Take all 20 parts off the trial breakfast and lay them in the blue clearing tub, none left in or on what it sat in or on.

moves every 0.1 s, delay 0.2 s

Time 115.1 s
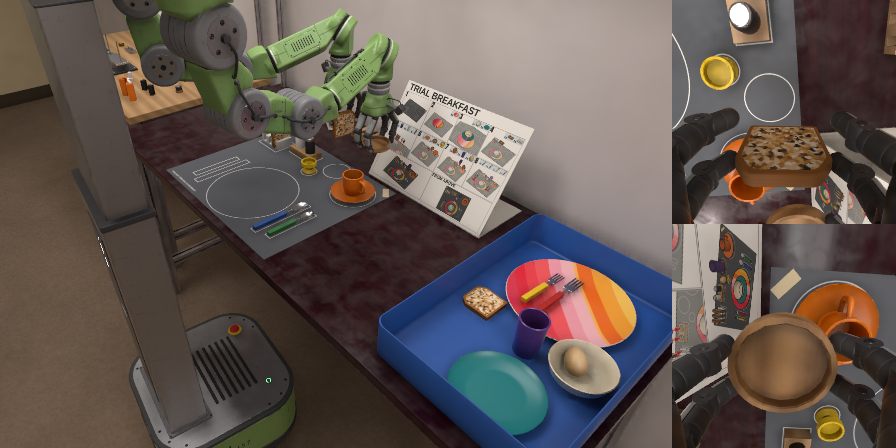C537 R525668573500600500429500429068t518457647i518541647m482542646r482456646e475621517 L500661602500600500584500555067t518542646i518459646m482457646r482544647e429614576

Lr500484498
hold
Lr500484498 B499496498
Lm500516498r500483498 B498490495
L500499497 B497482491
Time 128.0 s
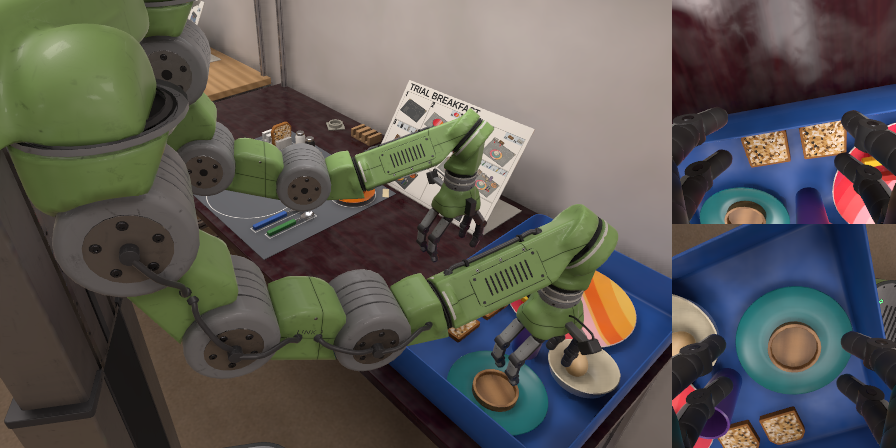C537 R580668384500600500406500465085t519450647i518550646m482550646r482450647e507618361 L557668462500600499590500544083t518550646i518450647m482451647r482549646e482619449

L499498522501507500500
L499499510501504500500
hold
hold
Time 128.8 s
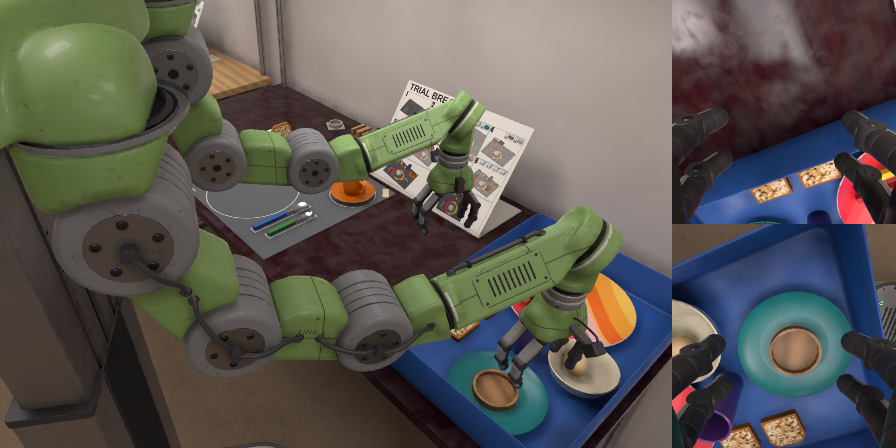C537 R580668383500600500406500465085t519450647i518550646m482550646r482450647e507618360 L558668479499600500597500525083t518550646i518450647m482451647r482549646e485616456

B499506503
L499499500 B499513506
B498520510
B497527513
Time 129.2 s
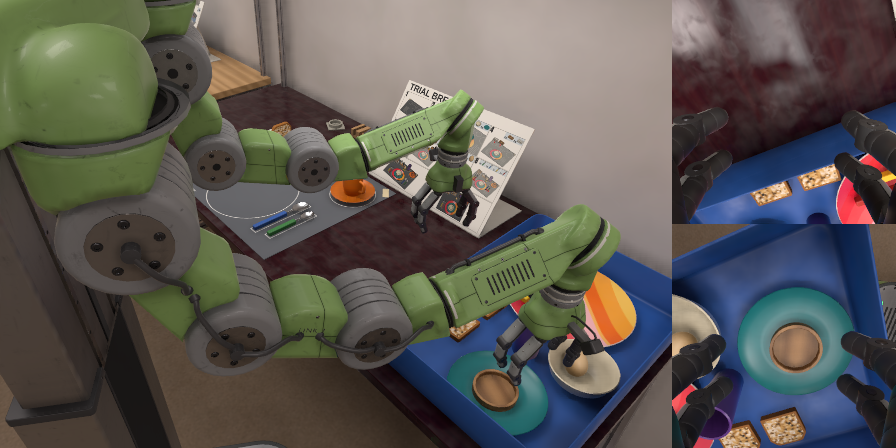C537 R580668385500600500407500464085t519450647i518550646m482550646r482450647e507618362 L557668481499600501597500525083t518550646i518450647m482451647r482549646e484616457

B497533516
B497539519
B495545522
B494549525
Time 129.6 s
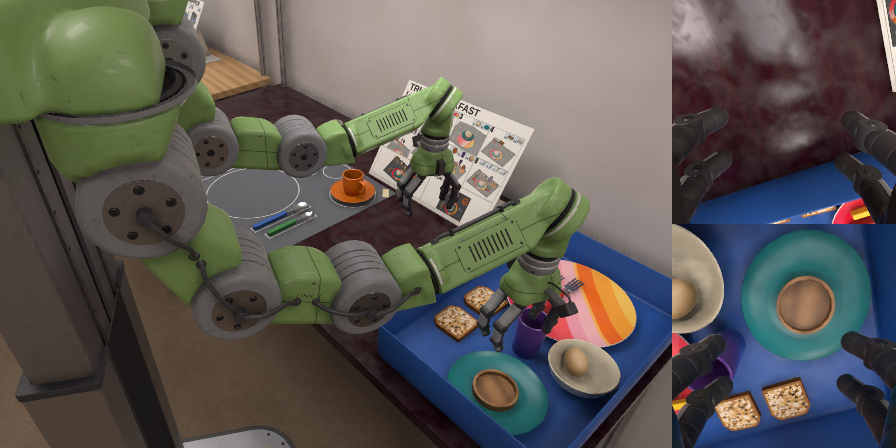C537 R576668405500600500408500460085t519450647i518550646m482550646r482450647e505618376 L549668500499600500596500530083t518550646i518450647m482451647r482549646e478616471

B494553527
B494556528
B494559529
B493561530
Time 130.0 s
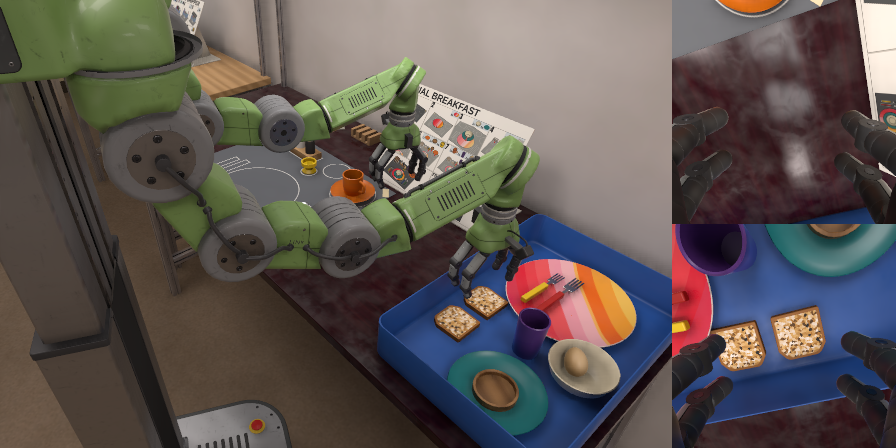C537 R568668438500600500412500453085t519450647i518550646m482550646r482450647e499618403 L533668530499600500593500537083t518550646i518450647m482451647r482549646e466616495

B493563531
B493563531
B493563531
B493562531
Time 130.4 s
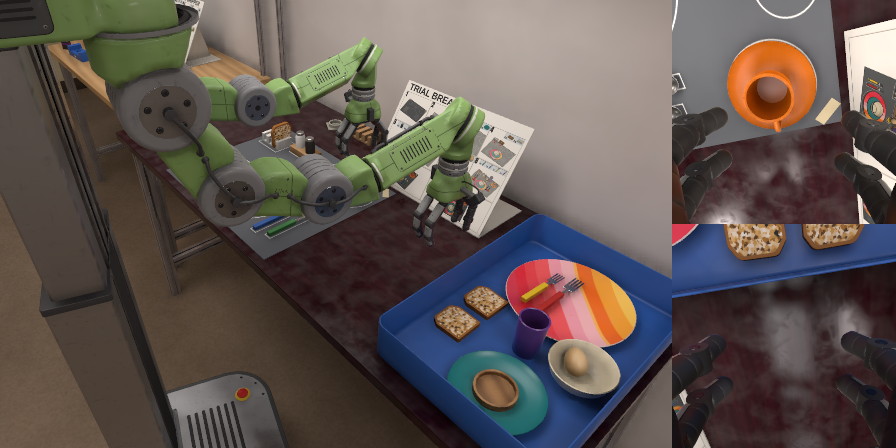C537 R555668478500600500416500445085t519450647i518550646m482550646r482450647e489618435 L512668567499600500589500545083t518550646i518450647m482451647r482549646e448616524

B493559530
B493557528
B494554527
B495550525
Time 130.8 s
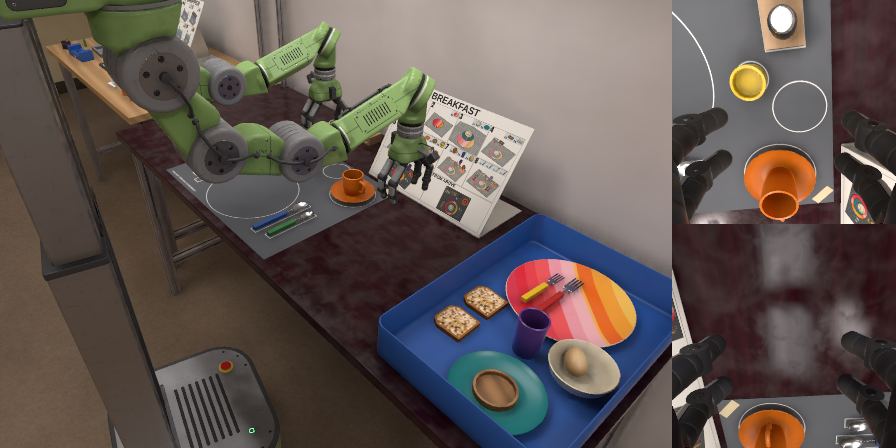C537 R537668516500600500422500438085t519450647i518550646m482550646r482450647e477618468 L486668600500600500584500554083t518550646i518450647m482451647r482549646e427616552

B496545522
B496539519
B496534517
B497528514
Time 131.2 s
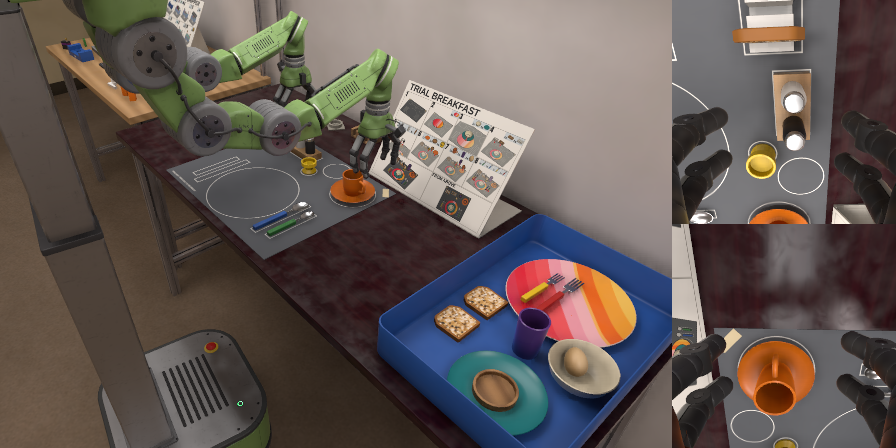C537 R521668545500600500427500432085t519450647i518550646m482550646r482450647e464618493 L464668625500600500580500560083t518550646i518450647m482451647r482549646e408616573

B498521511
R500499498 B499514507
B499508504
hold
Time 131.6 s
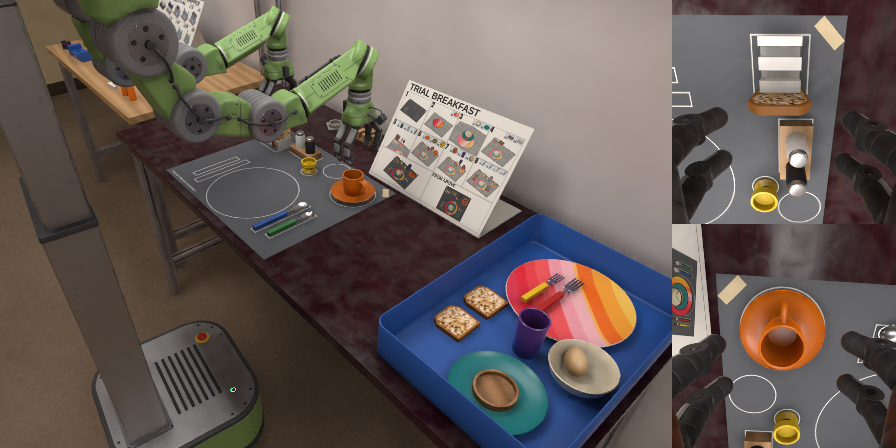C537 R512668559500600500429500429085t519450647i518550646m482550646r482450647e456618507 L452668637500600500578500563083t518550646i518450647m482451647r482549646e396616585

hold
hold
hold
hold
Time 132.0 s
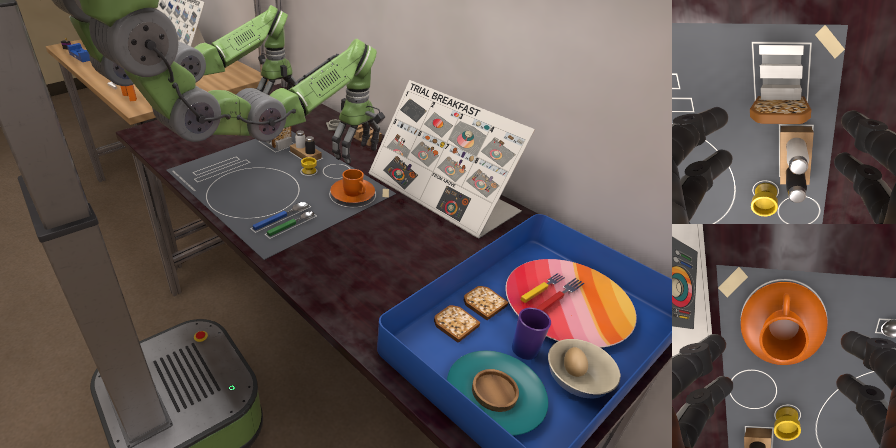C537 R511668560500600500430500429085t519450647i518550646m482550646r482450647e454618509 L451668638499600500578500563083t518550646i518450647m482451647r482549646e394616586

R496506502t500503500i500497500m500497500r500502500 L496506502t500502500i500497500m500497500r500503500
R494516504t500505500i500495500m500495500r500505500 L494514503500499499500t500504500i500496500m500495500r500505500
R494527504i500495500m500495500 L494524503i500496500m500496500r500504500
R496534504t500503500i500495500m500495500r500505500 L495532502500499500500
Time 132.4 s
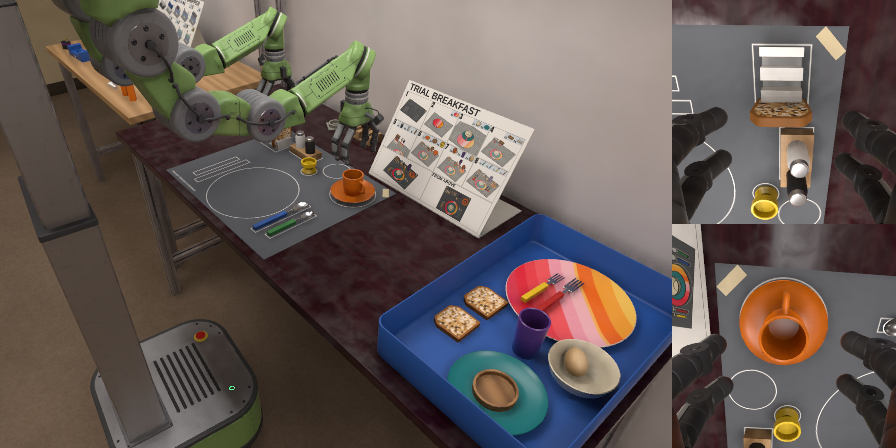C537 R510670561500600500430500429082t519451647i518549646m482549646r482451647e454619509 L450670639500600500577500563086t518551646i518449647m482449647r482551646e394617586

R497536502t500502500 L497533501
R498533500 L498530500
R499524499t500502500 L499522498
R499515498i500495500m500495500r500505500 L499514498
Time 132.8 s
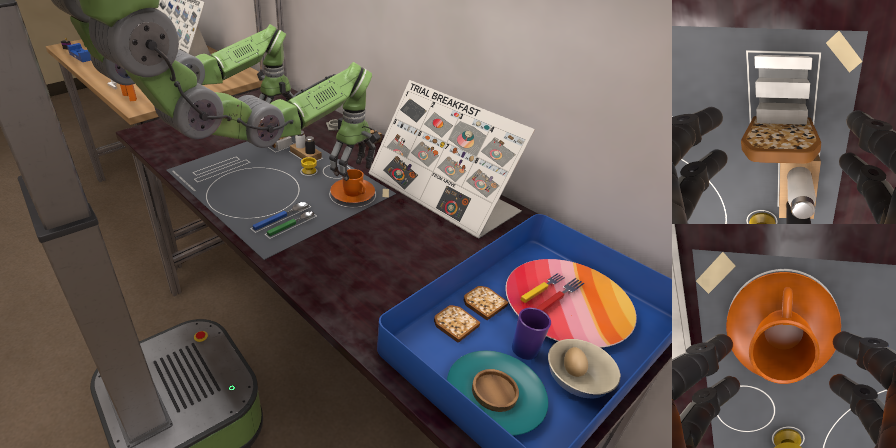C537 R509685563500600499430499429073t519455647i518544646m482544646r482456647e453622510 L448683640499600499577501564091t518554646i518446647m482446647r482554646e393622587

R499507498t500506499i500489499m500489499r500511499 L499506499
Rt500501500i500500501m500500501r500501500
Ri500503500m500503500r500497500
hold
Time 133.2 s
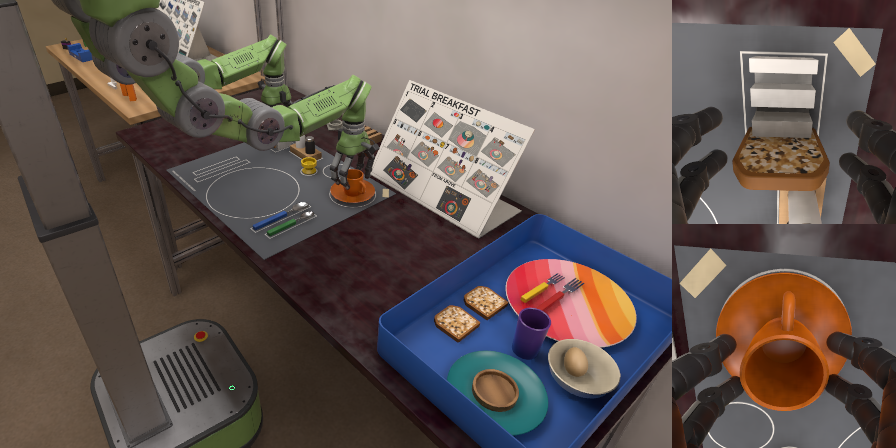C537 R509691563500600500430500429063t519459646i518537646m482537646r482462646e453624509 L448689640500600500577500564091t518554646i518446647m482446647r482554646e392624586

Ri500503500m500503500
hold
Rt500506500i500494500m500494500r500506500 Lt500492500i500505500m500505500r500494500
Rt500511500i500488500m500488500r500512500 Li500511500m500511500r500488500
Rt500512500i500488500m500488500r500512500 Li500512500m500511500
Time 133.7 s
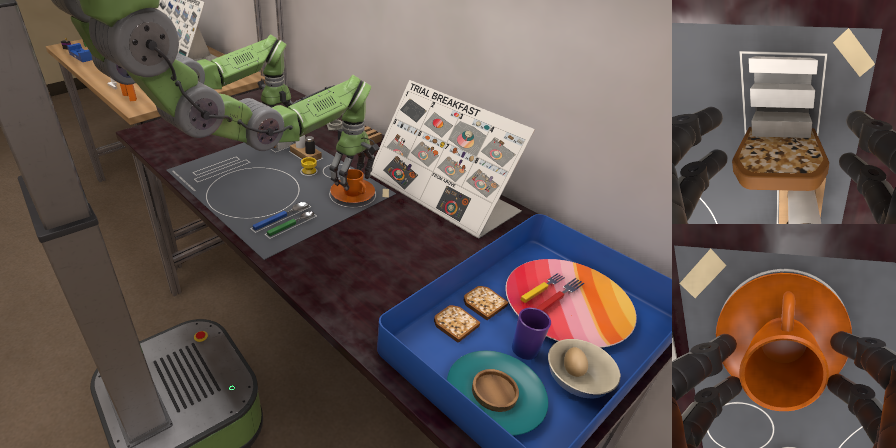C537 R509691563500600500430500429069t519458647i518543647m482543647r482458647e453624509 L448689640500600500577500564091t518554646i518446647m482446647r482554646e392624586

Rt500512500i500488500m500488500r500512500 Lt500495500i500505500m500505500r500495500
Rt500503499i500496499m500496499r500504499 Lt500502500
Rt500506498i500491498m500491498r500509498 Lt500502501i500504500m500506500r500493500
Rt500510497i500484496m500486496r500513496 Lt500498500i500511499m500513499r500487499
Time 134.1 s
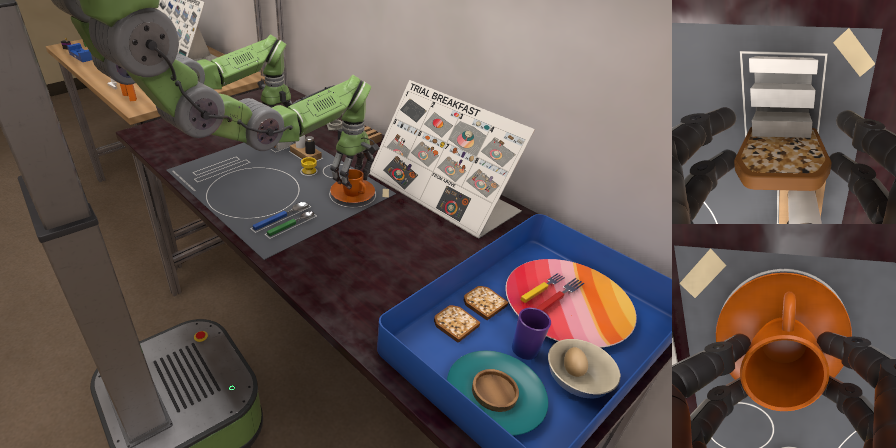C537 R509691563500600500430500429046t519469647i518532647m482531647r482469647e453624509 L448689640500600500577500564073t518546646i518457647m482455647r482544646e392624586

Rt500512497i500483496m500485496r500515496 Lt500491500i500517498m500518498r500481498
Lm500518498
hold
R499493499 L499494499t500502500i500488501m500503500r500499500
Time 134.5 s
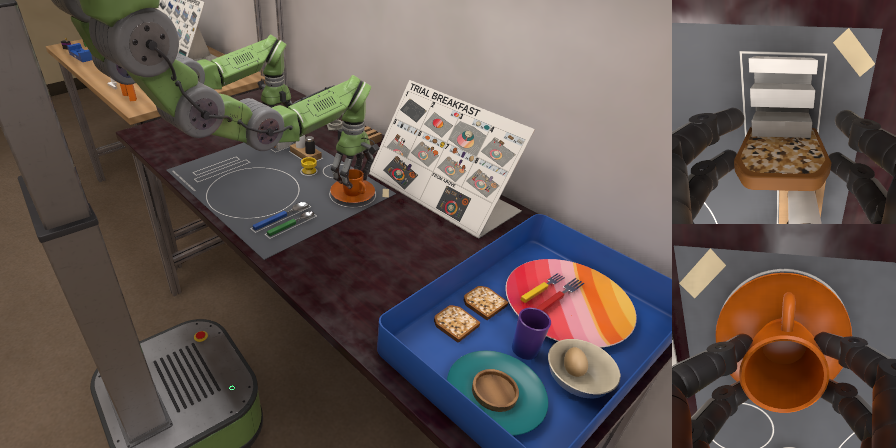C537 R509691563500600500430500429043t519470646i518529646m482528646r482472646e453624509 L448689640500600500577500564062t518543647i518465646m482456647r482543646e392624586

R499483499r500513497 L499484499
R499470499 L499472499m500504500r500498500
R499458499 L499460499r500496500
R496451496 L500453495m500505500
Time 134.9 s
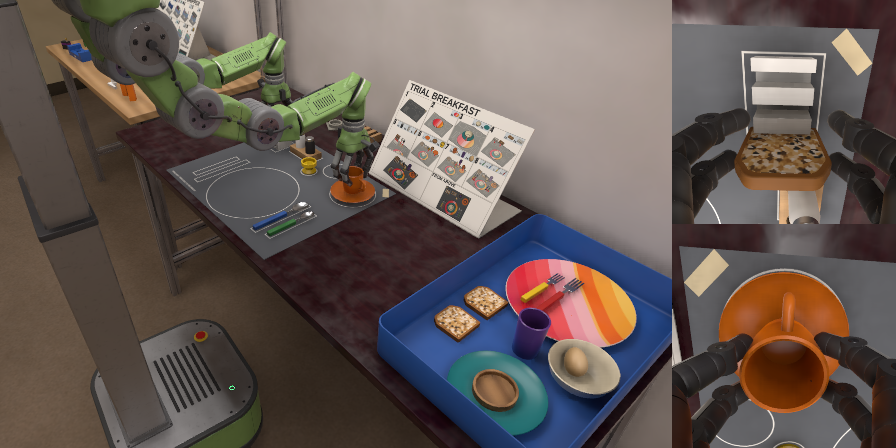C537 R509688563500600500430500429043t519471646i518529646m482528646r482473646e453624509 L448686640500600500577500564061t518541647i518464646m482456647r482544647e392624586

R490450490 L502450489r500495500
R481461481 L505461476m500506500r500494500
R471479472 L509477461499501500500
R470493471 L511490451499502501500m500507500r500493500
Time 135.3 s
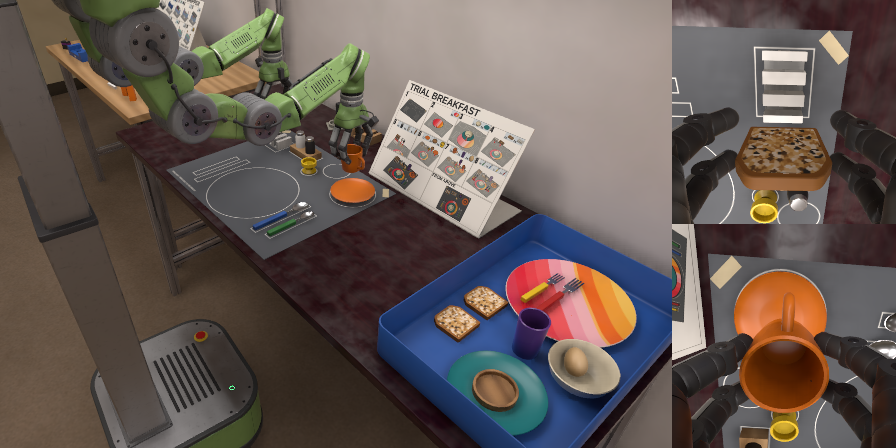C537 R507668561501600501430501429043t519471646i518529646m482528646r482473646e451620508 L449667638501600500577499564067t518542647i518459646m482456647r482544647e392618585

R477498478 L511496448500502501500
R487500487 L512499448500502500500r500492500
R495501495 L513501448499502500500m500508499
R499500499 L513501449499502501500r500491500
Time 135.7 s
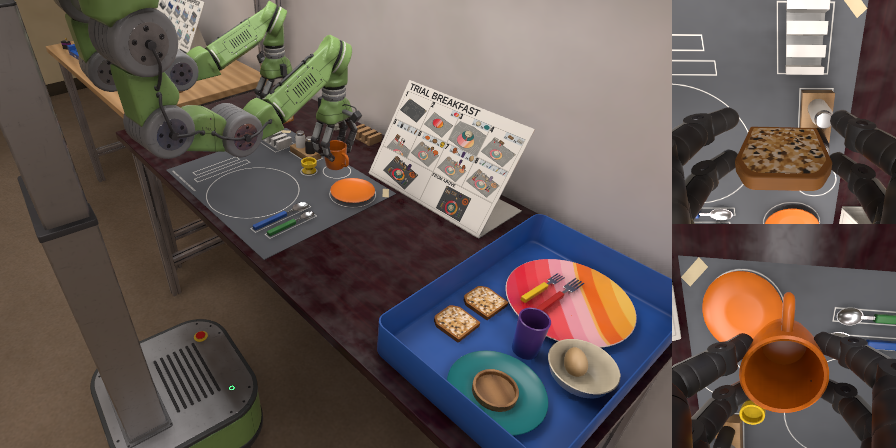C537 R496663550501600501430501429043t519471646i518529646m482528646r482473646e442623499 L453661619500600501578499563067t518542647i518459646m482456647r482544647e391618576

L512500449m500509499
L511499449499501500500
L511499448499502499500m500509499r500490499
L511499449m500510499
